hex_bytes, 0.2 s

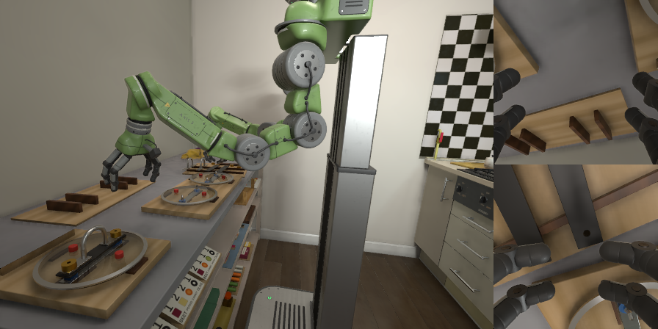R -159 274 1253, 0 100 -1, 87 0 -49, 36, tips 18 -26 131, 18 26 131, -18 26 130, -18 -26 131. L -320 194 643, -28 94 20, -57 0 -82, 96, tips 18 56 146, 18 -56 146, -18 -55 147, -18 56 147. Base. Camera 344, 1 22 98, 100 -3 0

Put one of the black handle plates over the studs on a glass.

99D7D481D7FB7FC642B608008008008008008008008008008008008008008008008008008003D9800800800800800800800800800800800800800800800
